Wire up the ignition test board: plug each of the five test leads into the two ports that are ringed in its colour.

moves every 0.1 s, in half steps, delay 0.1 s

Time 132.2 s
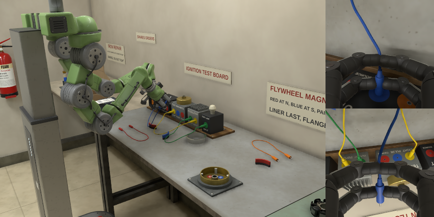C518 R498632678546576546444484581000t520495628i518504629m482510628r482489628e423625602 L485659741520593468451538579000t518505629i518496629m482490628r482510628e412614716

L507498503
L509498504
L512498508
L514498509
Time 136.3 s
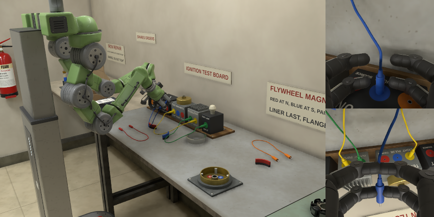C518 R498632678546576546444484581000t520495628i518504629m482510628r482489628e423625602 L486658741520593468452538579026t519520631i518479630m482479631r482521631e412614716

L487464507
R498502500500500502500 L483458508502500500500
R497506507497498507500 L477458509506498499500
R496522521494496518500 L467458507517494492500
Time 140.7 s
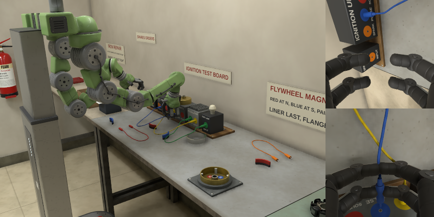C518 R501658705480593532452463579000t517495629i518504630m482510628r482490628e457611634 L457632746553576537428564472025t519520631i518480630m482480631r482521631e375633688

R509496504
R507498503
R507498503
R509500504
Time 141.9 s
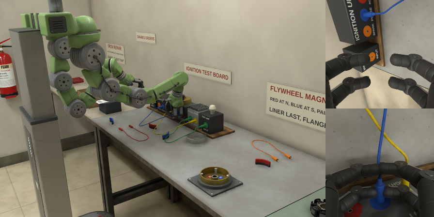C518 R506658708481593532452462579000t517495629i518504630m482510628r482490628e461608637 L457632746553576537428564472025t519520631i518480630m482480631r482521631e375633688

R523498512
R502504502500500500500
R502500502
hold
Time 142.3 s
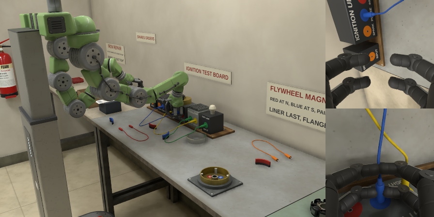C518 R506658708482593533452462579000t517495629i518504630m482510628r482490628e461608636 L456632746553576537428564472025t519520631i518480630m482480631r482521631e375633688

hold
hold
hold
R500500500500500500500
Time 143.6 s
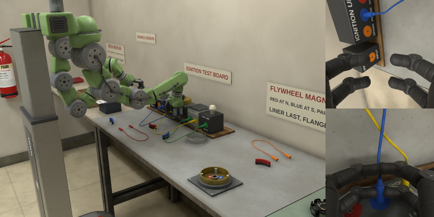C518 R506659708481593533452462579000t517495629i518504630m482510628r482490628e460609636 L457632746553576537428564472025t519520631i518480630m482480631r482521631e375633688

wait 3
Rt501523480i500466464m500466470r500533470 Lt500501500i500499500m500499500
Rt501515488i500476478m500475482r500525482
Rt501498497i500498494m500494496r500506496
Rt501486501i500514500m500508502r500492502
Rt500486501i500516500m500511502r500490502
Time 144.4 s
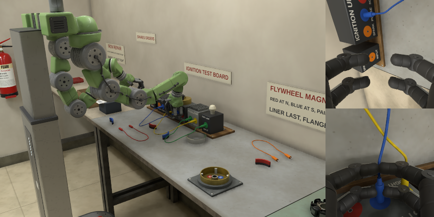C518 R506658708481593533452462579000t518492629i518506629m482511629r482489629e460609636 L457632746553576537428564472027t519521631i518479630m482479631r482521631e375633688

Rt500487502i500516502m500511502r500489502
Rt500496500i500507501m500506501r500494501
Ri500501500m500501500r500499500
R500496498i500499500
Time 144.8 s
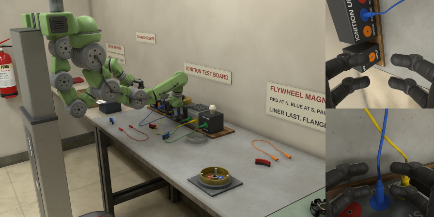C518 R506659708481593533452462579026t518479630i518521630m482521631r482478630e460609636 L457632746553576537428564472027t519521631i518479630m482479631r482521631e375633688

R504496499
R506492499500498500500r500501500
R505482493
R504472489
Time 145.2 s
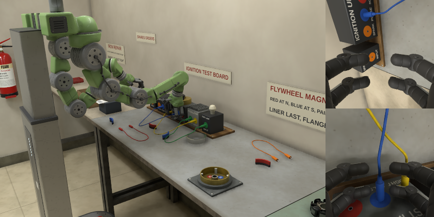C518 R506658708481593533452462579025t518479630i518520630m482521630r482480630e461608636 L457632746553576537428564472027t519521631i518479630m482479631r482521631e375633688

R501466485 L499498496
R500462482500500498500 L498498492
R495460468500502492500 L499496484498500498500
R490456455503500483500 L501494475497502497500
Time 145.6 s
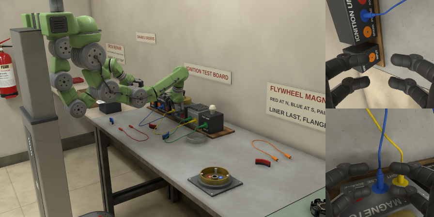C518 R507650705482593533451463579025t519479630i518520630m482521630r482480630e461607635 L457632745553576537428564472027t519521631i518479630m482479631r482521631e375633688

R482456436506496470500 L501490467497502495500
R473454422509486455500 L500488461495502495500
R469452412508466439500 L501488457495504495500
R468452409501448428500 L503490456495504495500
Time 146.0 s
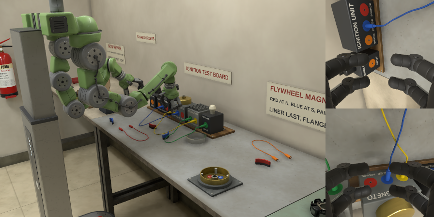C518 R504641691505593538437474573025t518479630i518520630m482521630r482480630e449614624 L458630738556575534430565471027t519521631i518479630m482479631r482521631e373633686

R468454409492438422500 L503490456495502495500
R469454411485432419500 L503490458493502495500
R472458418477432421500 L503488458493504495500
R477464429472436426500 L503490458494504493500
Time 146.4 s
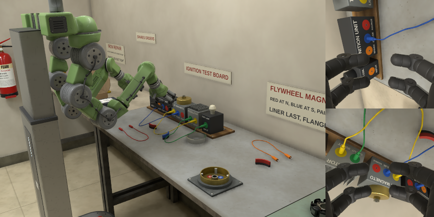C518 R498630672538582542410523536025t519479630i518520630m482521630r482480630e428621606 L459628729560575529432566470027t519521631i518479630m482479631r482521631e371633685

R484476452469438439500 L502492463495502495500
R490486473468444454500 L502492469495502497500
R496496491473460469500 L502494479497502497500
R500500498482476483500 L502498489
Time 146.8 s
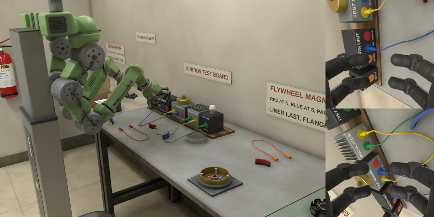C518 R495625663551574545422561489025t518479630i518520630m482521630r482480630e414621595 L459626721563574526433568469027t519521631i518479630m482479631r482521631e369633684

R500500500492490491500
L500498498
R498500498500500500500
hold
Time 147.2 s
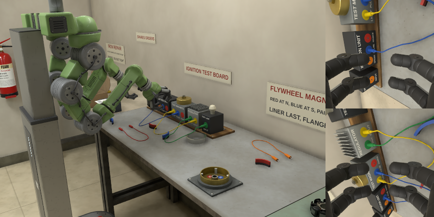C518 R496626663552573544426565480025t519479630i518520630m482521630r482480630e413621594 L460626720563573526434568469027t519521631i518479630m482479631r482521631e368633684

hold
R498498500 B499500501
B490501505
B475501512
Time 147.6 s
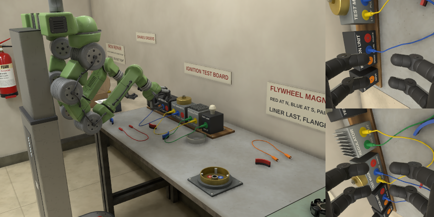C518 R495626663551573544426564480025t518479630i518520630m482521630r482480630e413621594 L459626720563573526434568469027t519521631i518479630m482479631r482521631e368633684

B460502520
B449502526
B444502528
B447502526
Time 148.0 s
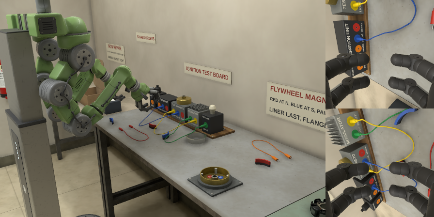C518 R477625661549573547428564475025t519479630i518520630m482521630r482480630e401621588 L438626716561573530436568464027t519521631i518479630m482479631r482521631e352633675

B455502523
B468501517
B484500509
hold
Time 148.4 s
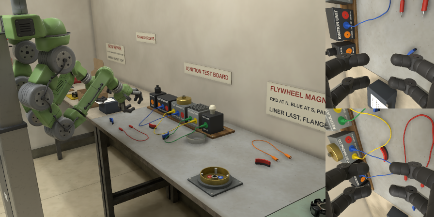C518 R459625658546573550430565471025t518479630i518520630m482521630r482480630e388621581 L416625711560573534439569461027t519521631i518479630m482479631r482521631e332633664

hold
hold
hold
hold
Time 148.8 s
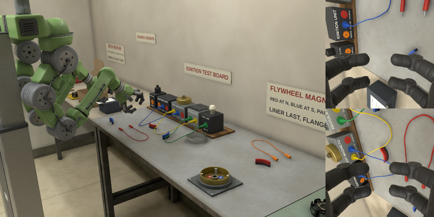C518 R461626659545574550429564470025t519479630i518520630m482521630r482480630e388621580 L418626712559573533438568460027t519521631i518479630m482479631r482521631e331633664

hold
hold
hold
hold
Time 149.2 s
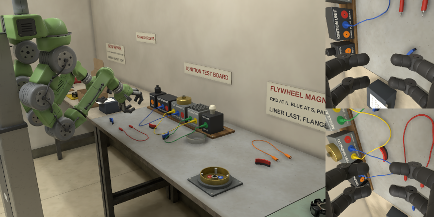C518 R460625659546573550429564471025t518479630i518520630m482521630r482480630e387621580 L417626711560573533438568461027t519521631i518479630m482479631r482521631e331633663

R495512513497498503500i500501500r500499500 L494508530503498503500
R486524530491498508500 L488516558506496509500
R477546554487496515500 L484522577509494512500
R471564576484494520500 L484524581511494512500
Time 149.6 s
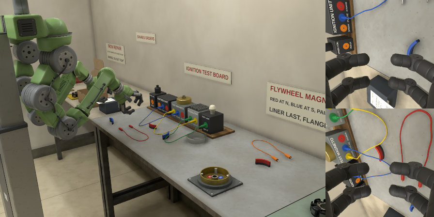C518 R458629663542577548427560467025t519479630i518521630m482521630r482479630e389621582 L416628720556575536436567461027t519521631i518479630m482479631r482521631e333633664

R467574585480492523500 L490518557
R465576585480490523500 L497506523503498503500
R467574576482492522500 L498500502
R471570563486494519500
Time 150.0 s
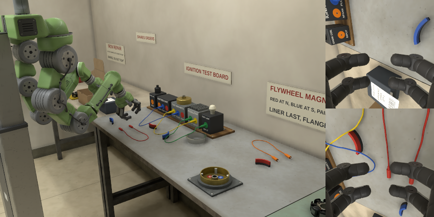C518 R451646681526589538421542455026t519479630i518521630m482521630r482479630e398621594 L414632730551576540434565462027t519521631i518479630m482479631r482521631e336633667

R480554539493496514500
R489536517497496507500
R497518505500498502500
hold
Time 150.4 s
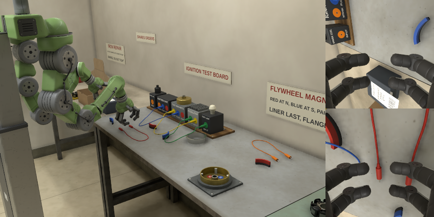C518 R448656688518593533419533451026t519479630i518521630m482521630r482479630e402621603 L414632730551576541434565462027t519521631i518479630m482479631r482521631e336633667

hold
R502502502493500504500
R504510507483500508500
R508520517474500514500
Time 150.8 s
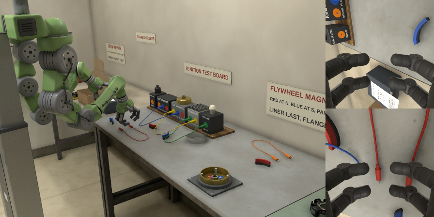C518 R448658689516594530419529450026t518479630i518521630m482521630r482479630e403621604 L414632730551576541434565462027t519521631i518479630m482479631r482521631e336633667

R510528520469500517500
R511530522467500517500
R508530519469500517500
R504530511480500510500 L498498498
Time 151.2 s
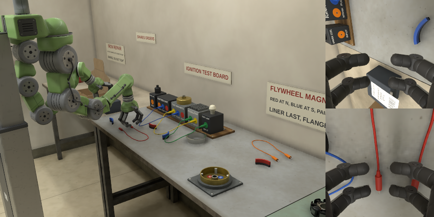C518 R450664693504600507416507446026t519479630i518521630m482521630r482479630e411615619 L414632730551576541434565462027t519521631i518479630m482479631r482521631e336633667

R502528502491500504500
R500522498
R499514496
R500506498
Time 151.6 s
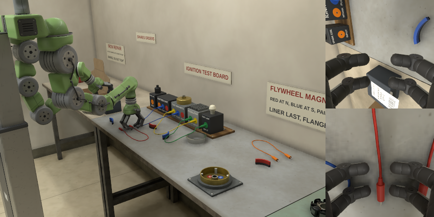C518 R450670694500600500416500445026t518479630i518521630m482521630r482479630e414612626 L414632730551576541434565462027t519521631i518479630m482479631r482521631e336633667

hold
Rm500501500
hold
Rt500503500i500498500m500498500r500502500
Rt500505500i500496500m500496500r500505500
Ri500496500
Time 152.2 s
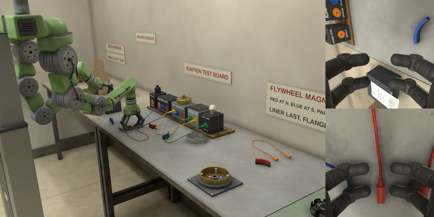C518 R450670694500600500416500446025t518479630i518521630m482521630r482479630e414612626 L414632730551576541434565462027t519521631i518479630m482479631r482521631e336633667

Ri500496500m500496500r500505500
Rt500502501i500496501m500496501r500504501
Rt500502501i500496501m500496501r500504501
Rt500503500i500495500m500495500r500505500
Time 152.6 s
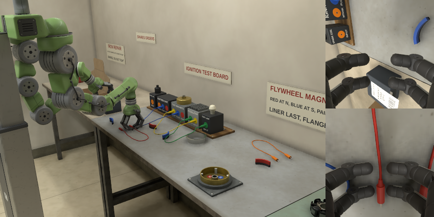C518 R450670694500600500416500446015t519484630i518516630m482516630r482485630e414612626 L414632730551576541434565462027t519521631i518479630m482479631r482521631e336633667

Rt500504500i500495500m500495500r500505500
Rt500504500i500495500m500499500r500501500
Rt500504500i500495500
Rt500504500i500495500m500500499
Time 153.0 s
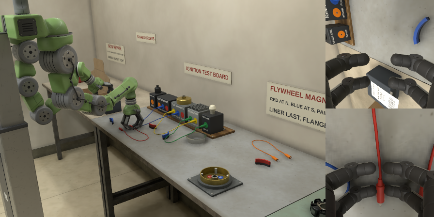C518 R450670694500600500416500445006t519489631i518511631m482513631r482488631e414612626 L414632730551576541434565462027t519521631i518479630m482479631r482521631e336633667

Rt500504500i500495500
Rt500504500i500495500
Rt500504500i500494500
Rt500500499i500498499r500502499
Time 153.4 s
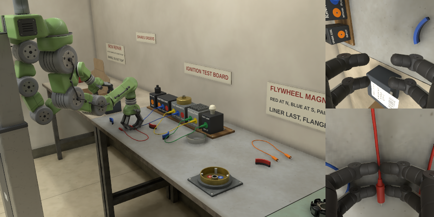C518 R450670694500600500416500446000t519492631i518507631m482514631r482488631e414612626 L414632730551576541434565462027t519521631i518479630m482479631r482521631e336633667

Rt500511491i500483487m500483490r500518489
Rt500520482i500470472m500470476r500530475
Rt500526475i500465461m500464465r500536464
Rt500523479i500467465m500465467r500535466
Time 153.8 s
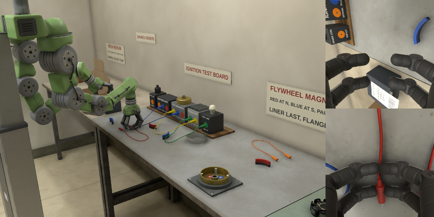C518 R450670694500600500416500446000t519495629i518504629m482512629r482490629e414612626 L414632730551576541434565462027t519521631i518479630m482479631r482521631e336633667

R498492498i500467466r500534468
R498484498i500466466m500465468r500535468
R500468500t499523480
R502450498 L499500496
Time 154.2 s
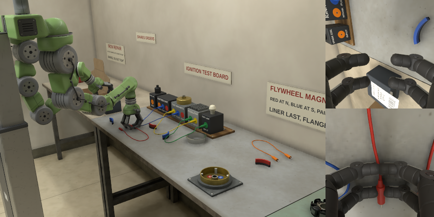C518 R450669694500600500416500445000t519495628i518504628m482511628r482491628e414612626 L414632730551576541434565462027t519521631i518479630m482479631r482521631e336633667

R505440487505500497500 L503504487498500500500
R511438465511500494500 L510512471495502503500
R518448431520500490500 L519526447489502506500
R522460399527500484500 L529538422483502508500
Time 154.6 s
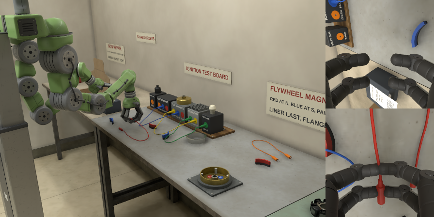C518 R451659692502600503416503446000t518495629i518504629m482511628r482491629e413610622 L415633728551576540433564462027t519521631i518479630m482479631r482521631e336633667

R526472382531500481500 L533546407480504510500
R528478382533500481500 L537550402478504511500
R527482388533500481500 L537552402478504511500
R525484397531500483500 L537554404476504511500
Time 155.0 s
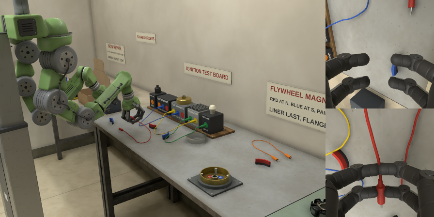C518 R457650669515595527418528449000t517495629i518504629m482511628r482491629e402619597 L422643709545585527428553455027t519521631i518479630m482479631r482521631e336633666

R519488424524502487500 L536550411478504511500
R511492455514502491500 L532544418479504508500
R506496480 L524532438485504505500
R501500494 L514520460489504504500
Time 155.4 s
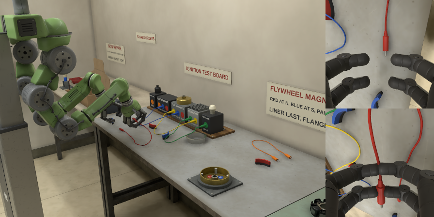C518 R462647653525587543422544456000t517495629i518504629m482511628r482491629e389622583 L429654689538591513423539450027t519521631i518479630m482479631r482521631e339634666

L505508483
hold
R498498498
L498498500
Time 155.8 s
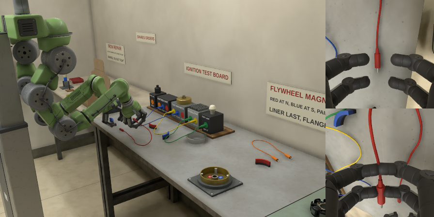C518 R462647652525586544422545456000t517495629i518504629m482511628r482491629e389622583 L431657683536593508421535449027t519521631i518479630m482479631r482521631e341634666

hold
hold
L504504499498498509500
L512510498495496517500
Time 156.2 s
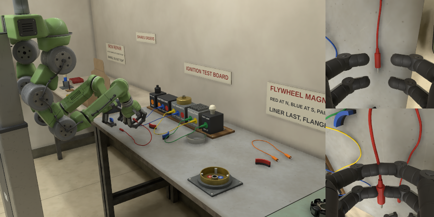C518 R462647652525587543422545456000t517495629i518504629m482511628r482491629e389622583 L431657683536593507421534449027t519521631i518479630m482479631r482521631e341634666

L520520498494494528500
L524528499491494535500
L528530496489494537500
L524532497491494535500
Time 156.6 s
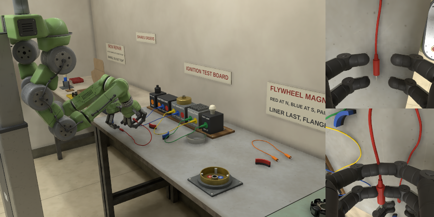C518 R462647652525587543422545456000t517495629i518504629m482511628r482491629e389622583 L435662683515599503418514444027t519521631i518479630m482479631r482521631e354631668

L514530497494494522500
L504528499498498509500
L498522500500500502500
L498514500
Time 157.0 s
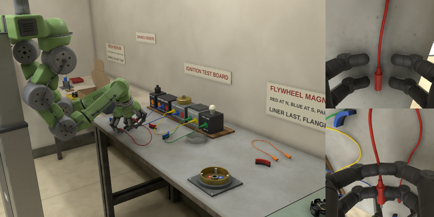C518 R462647652525587543422544456000t517495629i518504629m482511628r482491629e388622583 L438669683500600500419500442027t519521631i518479630m482479631r482521631e365627670

L498508498
hold
Lr500501500
hold
Lt500497500i500502500m500503500r500498500
Lt500495500i500505500m500505500r500496500
